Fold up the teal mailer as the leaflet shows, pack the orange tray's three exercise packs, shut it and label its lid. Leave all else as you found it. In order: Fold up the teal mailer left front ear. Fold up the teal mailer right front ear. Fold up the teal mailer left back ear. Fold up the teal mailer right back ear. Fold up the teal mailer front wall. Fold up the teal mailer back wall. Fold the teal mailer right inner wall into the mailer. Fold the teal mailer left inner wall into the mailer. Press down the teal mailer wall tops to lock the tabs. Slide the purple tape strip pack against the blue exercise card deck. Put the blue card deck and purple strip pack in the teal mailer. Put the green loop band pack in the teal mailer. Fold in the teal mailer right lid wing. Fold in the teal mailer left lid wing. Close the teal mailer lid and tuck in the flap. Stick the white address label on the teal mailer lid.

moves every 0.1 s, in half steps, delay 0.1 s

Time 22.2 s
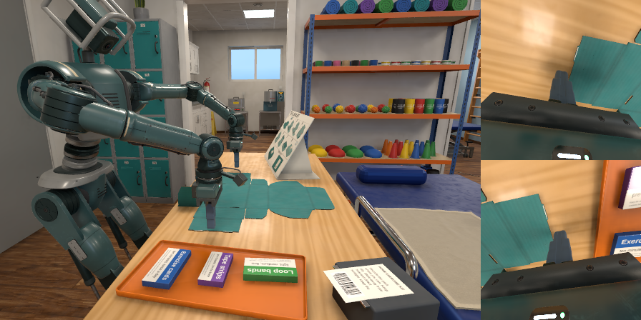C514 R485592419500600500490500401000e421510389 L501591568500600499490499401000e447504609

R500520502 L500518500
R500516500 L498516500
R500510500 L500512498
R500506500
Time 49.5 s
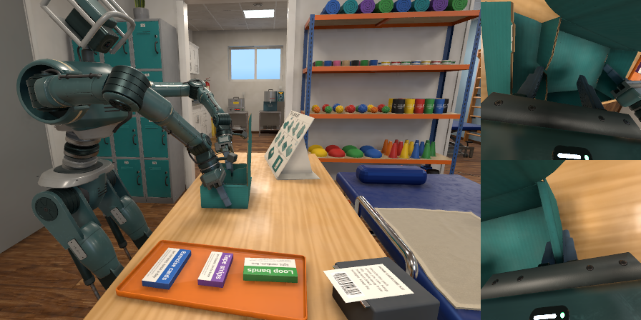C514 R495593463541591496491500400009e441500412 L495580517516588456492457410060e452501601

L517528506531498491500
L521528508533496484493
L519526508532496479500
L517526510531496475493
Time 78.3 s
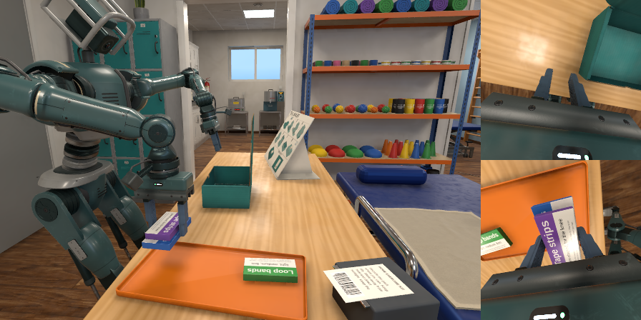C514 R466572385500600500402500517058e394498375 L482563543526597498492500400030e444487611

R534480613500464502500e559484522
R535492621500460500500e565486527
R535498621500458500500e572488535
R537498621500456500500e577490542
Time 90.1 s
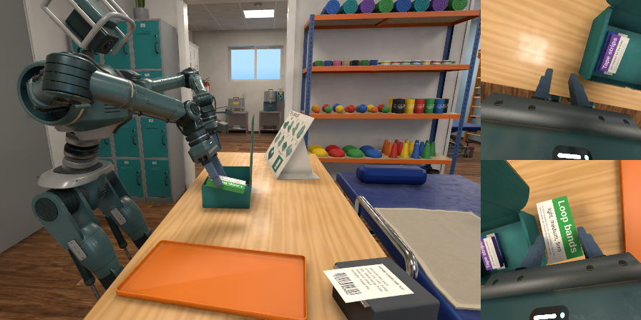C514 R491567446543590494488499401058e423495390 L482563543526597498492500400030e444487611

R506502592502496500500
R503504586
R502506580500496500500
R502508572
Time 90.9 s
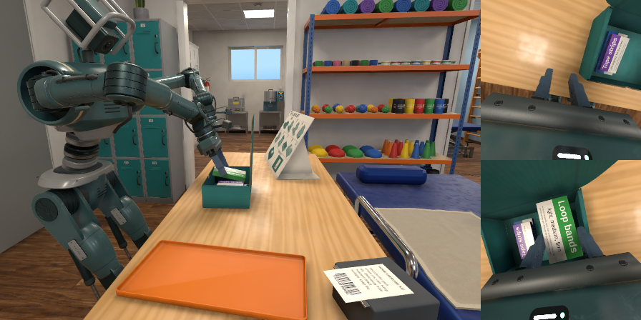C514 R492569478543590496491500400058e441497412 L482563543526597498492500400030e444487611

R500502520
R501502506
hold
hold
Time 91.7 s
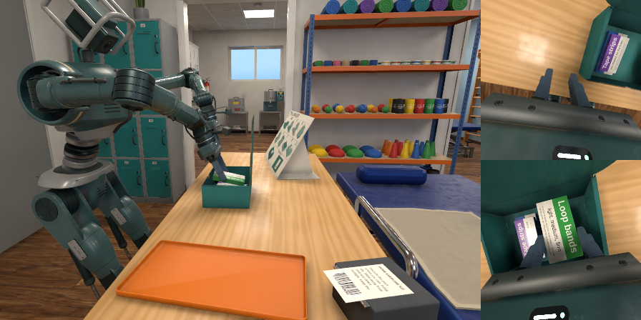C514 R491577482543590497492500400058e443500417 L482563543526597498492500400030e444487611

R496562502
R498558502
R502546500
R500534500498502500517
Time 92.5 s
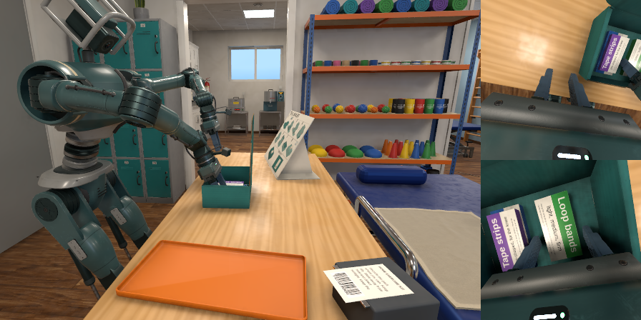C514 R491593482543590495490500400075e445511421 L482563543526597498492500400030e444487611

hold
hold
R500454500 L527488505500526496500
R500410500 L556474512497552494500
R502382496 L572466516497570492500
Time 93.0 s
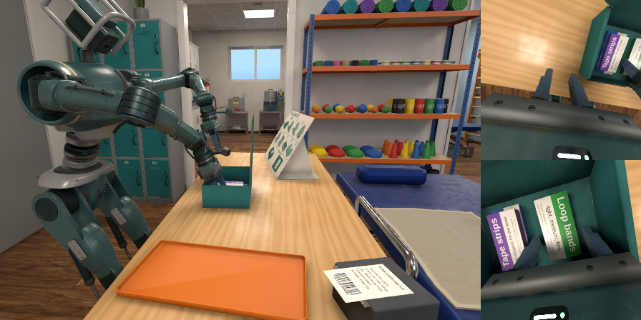C514 R491590482543590496490500400075e444509420 L484563543527596496486500401030e443487612

R500386484500502502500 L574468514497580492503
R501404452501514510500 L571470509495586492500e497510506
R502426421504528520497 L569472505495586492503e507508493
R501448399509550531500 L568476497495588492500
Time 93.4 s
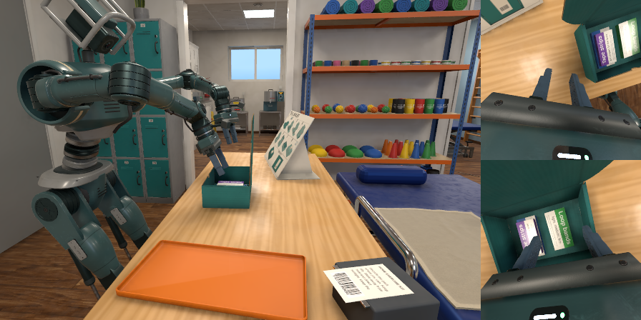C514 R491567478541591494486500401075e441496414 L499556546524595479436499423033e441489615

R498466390514570539500e471484459 L565482487495588494505
R498474390523586542497 L561488484493586495500
R501474391530596539500 L554492480494580497504
R514474406536600534497 L542496481494564497500
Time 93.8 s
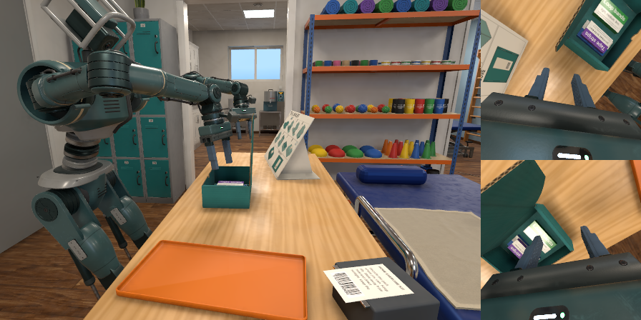C514 R491558456513599492443501418069e435492404 L512552544509593464403499475041e448493608

R534476426541600528500 L535496484496544496500
R554482460544594519497 L521498494498524498500
R568486493545586511500 L510500499
R567490509539564504497 L502500502500502500500
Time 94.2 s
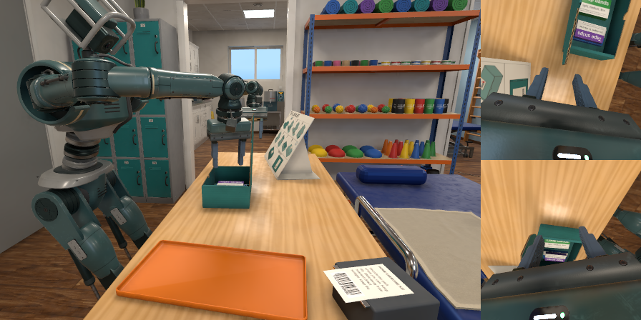C514 R497553440495598520403500476063e431497399 L519551541496591460400500509045e455497596

R558492512526540499500
R535496508514518499497
R514500502
R502500500500500498497 L500500500
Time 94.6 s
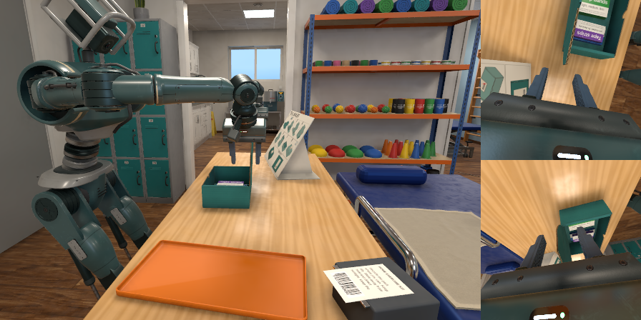C514 R509552442503592540400499510057e434500402 L520551541495591459401500510045e455498596

R500500500
R500500500500500500497
R500502500500500500500
R500502500500500500497
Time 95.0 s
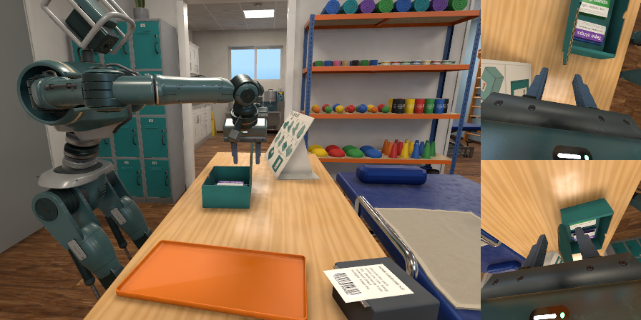C514 R509552442504591540401500510051e434500402 L520551541496591460401500510045e455498596

hold
R500500500500500500497
hold
hold
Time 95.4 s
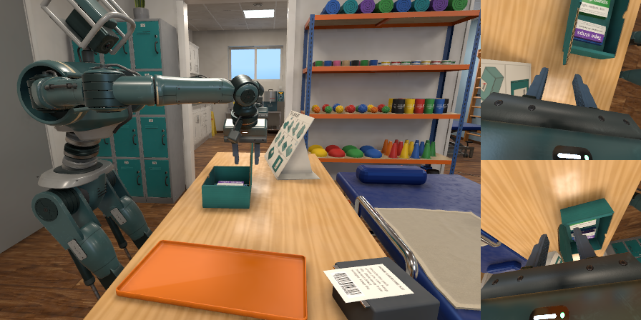C514 R509552442504591540401500510045e434501402 L520551541496591460401500510045e455498596

R501518514500498500497 L496518484500500500497
R503536528 L491536471500498500500e503510494
R503542532500498500497 L490542465500498500497e501512494
R503532524 L491532473e503510494
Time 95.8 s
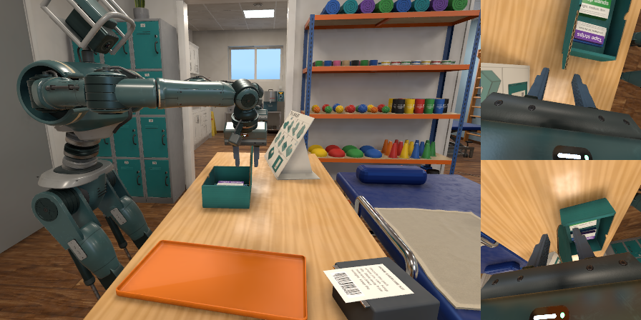C514 R509555445503591540400500509042e435502403 L519555538496591460400500510042e455499595

R501518514500498500497e505502508 L494518485500498500497e500506498
R501506506
R500500500500500498497 L500500500500500500497
R500500500
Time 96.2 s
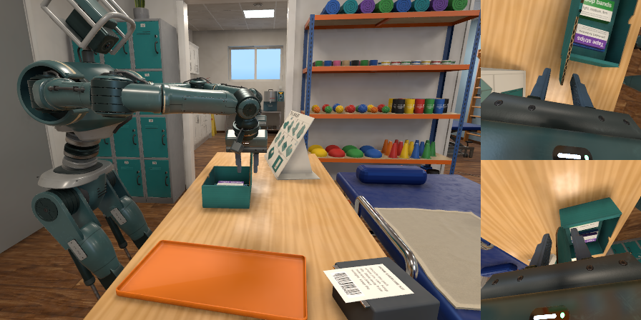C514 R510560448503591540400500508036e436503405 L518559535497591459400500508037e456500594

R500500498500500500497 L500500500500500500497
hold
R500500500500500500497 L500500502500500500497
hold
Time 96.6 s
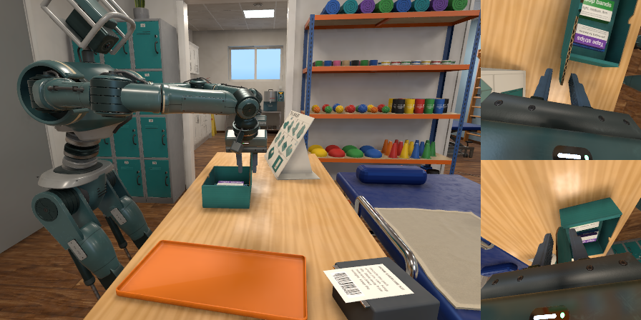C514 R510560448503591540400500508030e436503404 L518559535496591459400500509031e456500594

R500500500500500500497 L500500500500500500497
hold
R500500500500500500497 L500500500500500500497
hold
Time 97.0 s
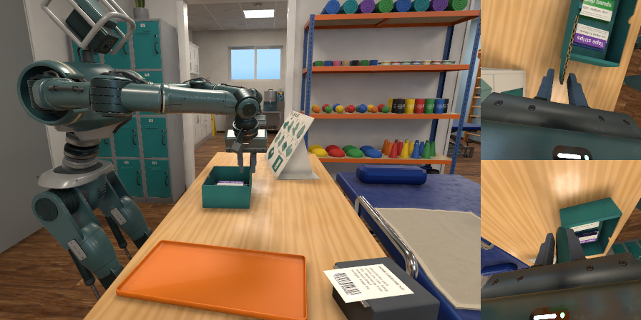C514 R510560448503591540400500508024e436503404 L518559535496591459400500509025e456500594

R500500500500500500497 L500500500500500500497
hold
R500500500500500500497 L500500500500500500497
hold
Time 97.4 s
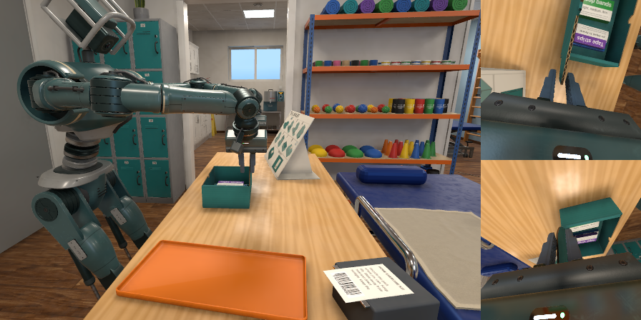C514 R510560448504591540400500508018e436503404 L518559535496591459400500509019e456500594

R500500500500500500497 L500500500500500500497
hold
R500500500500500500497 L500500500500500500497
hold
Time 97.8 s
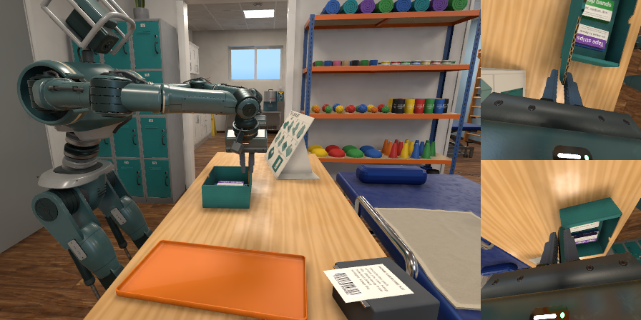C514 R510560448504591540400500508012e436503404 L518559535496591459400500509013e456500594

R500500500500500500497 L500500500500500500497
hold
L500500500500500500497
hold
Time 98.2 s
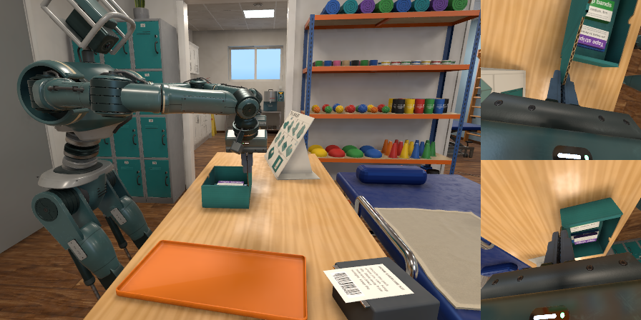C514 R510560448504591540400500508003e436503404 L518559535496591459400500509004e456500594

R500500500500500500497
L500500500500500500506
hold
R500500500500500500506
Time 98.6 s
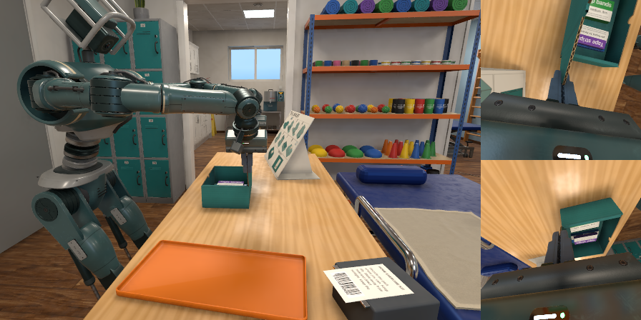C514 R510560448503591540400500508002e436503404 L518559535496591459400500509002e456500594

hold
hold
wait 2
R500498500 L502498500
hold
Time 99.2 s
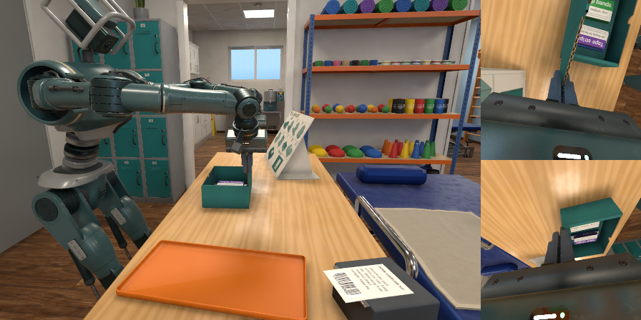C514 R510560448503591540400500508002e436503404 L518559535496591459400500509003e456500594

hold
hold
R488498503500522500500 L488500499500478500500
R477498507500544500500 L476500499500456500500
R465498512500564500500 L461498496500436500500e470472556
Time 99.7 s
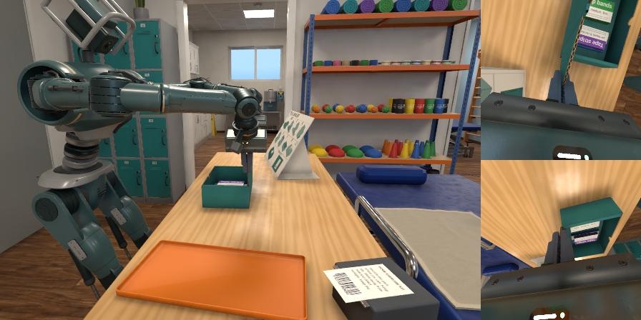C514 R509560448505591540401500514002e435503403 L517559535498591459400500503003e455500596

R462498518500576500500 L457500491500424500500e470452543
R464500524502580502500 L458500482498422502500e478448524
R469500529502576502500 L463500478498424502500e488454505
R473498533502574500500 L467500473498426502500e499458488
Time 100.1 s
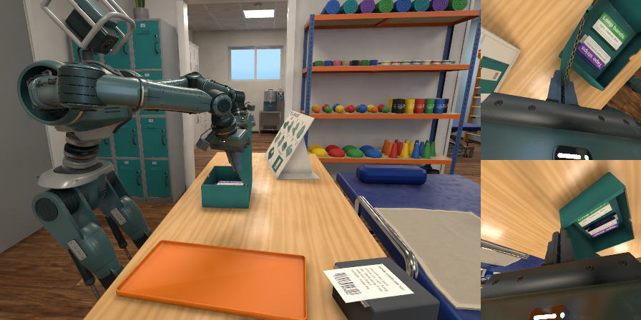C514 R502560451525592532420501561003e426498393 L509559533519591464411501454003e449492605

R478500535502572498500 L469502471498428500500e507468475
R480502536502572496500e518496518 L470504467498430498500e515494472
R484504538502572496500e527518525 L474506465498430496500e523524471
R486508542503572488500 L476510460495428488500e530554465
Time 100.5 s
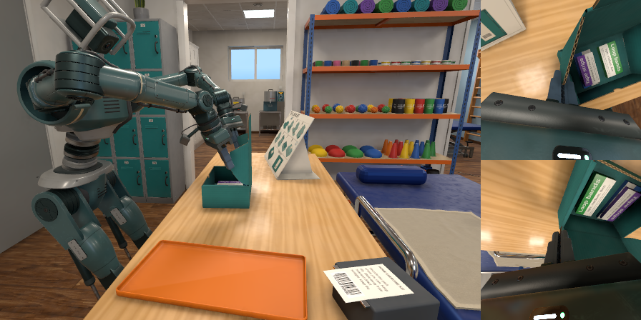C514 R496560458539591515462501592003e427494394 L503559528536591478447501415003e450486602

R486512542506574479500 L477514458492426481500e534570456
R484520538505566469500 L478522464489436471500e531564448
R482530524503542455500 L478534478490460459500
R481536512498518446500 L477542490491482449500
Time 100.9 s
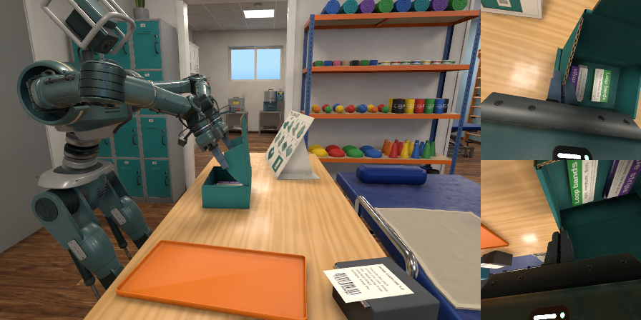C514 R493562466554584494512500599003e434498402 L499561521555584497496500400003e456497593

R480540504496506446506 L478544498493496449500
R483536512497500454500 L482540500495502456500
R489528509497494468500e546424578 L488532503499506474500
R492522505494492481500e564352626 L492524505503508490500e498510500
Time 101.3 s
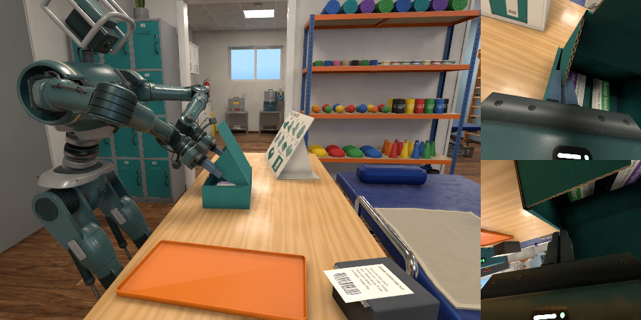C514 R489570468580558488519494598003e436510405 L494568520581558498502494400003e458508589

R499512490488492485506e551354643 L499518506504510496513
R503506488491494491500e522422596 L500514502504508498500
Re506472540
R504500496
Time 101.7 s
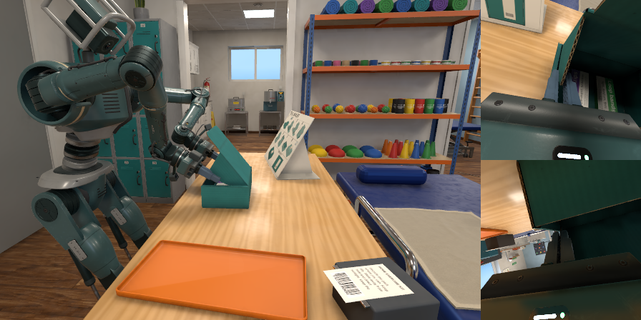C514 R488573468587548490513497599003e445487428 L493573521585553495496496400014e457511589

L496500500500502502500
L475496507503504506500
L453492515507508511500
R502500500 L456486541508506521500
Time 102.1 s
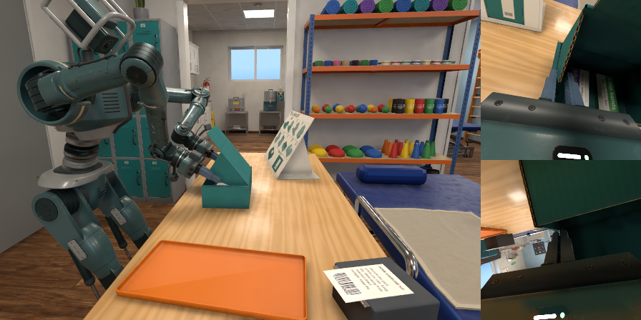C514 R488573467587548490513497599003e446486428 L491572521584554494494497400016e457510590

L473478569507504531500e464446582
L490462575512520535500e441420607
L499444566516542533500e421410607
L507424544519554528500
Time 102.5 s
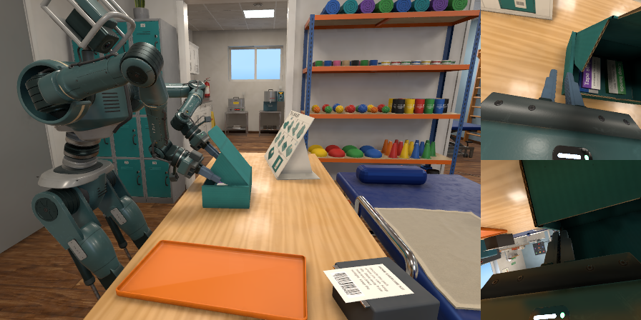C514 R488573467587548490513497599003e446486428 L485567532571570492486502401016e450500606

L512408523519556528510
L518402502519554528500
L523402490519554526519
L523406471519554526500
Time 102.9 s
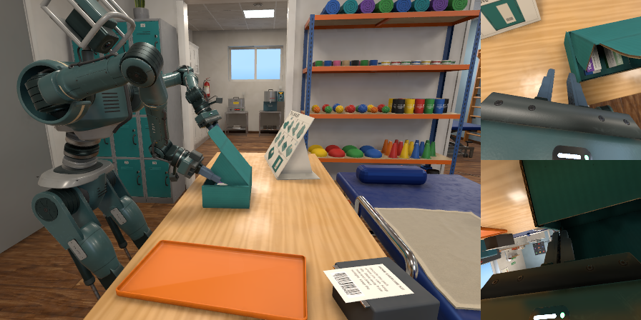C514 R488573467587548490513497599003e446486428 L487550538549585478448508415026e436482618

L523414455519556528517
L519442430519558530500
L517472410519558530517
L514494402519556528500e570496368
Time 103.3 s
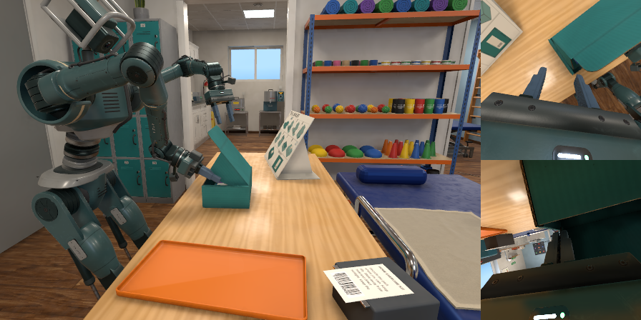C514 R488573467587548490513497599003e446486428 L492532529521595476418504443052e442473606

L514502404519556526516e562506361
L513504412519556526500e551520356
L512504422519556526513e538528351
L509512435517550524500e521534361
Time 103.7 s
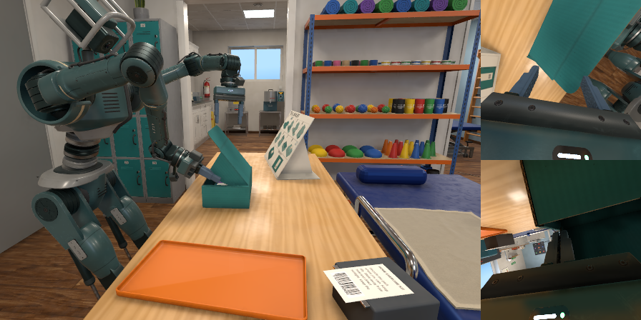C514 R488573467587548490513497599003e446486428 L494531510492599487403490480076e456475578

L509520449514542519500
L505530469509526511500
L503534490
L502526500
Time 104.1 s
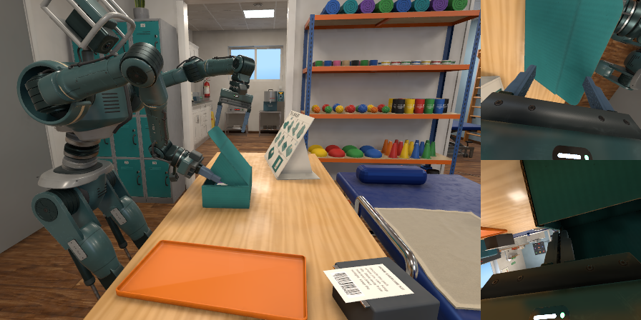C514 R488573467587548490513497599003e446486428 L495535499475597502403475508086e459482553

hold
hold
hold
L490516505
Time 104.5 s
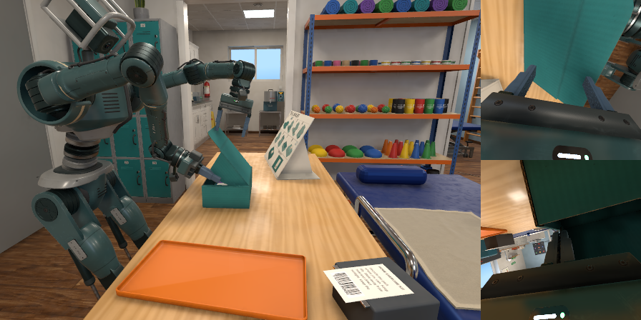C514 R488573467587548490513497599003e446486428 L496539498476597502403476508086e459484553

L481532508
L475542507
L472544505500498500497
L478546502500498496500e503504524
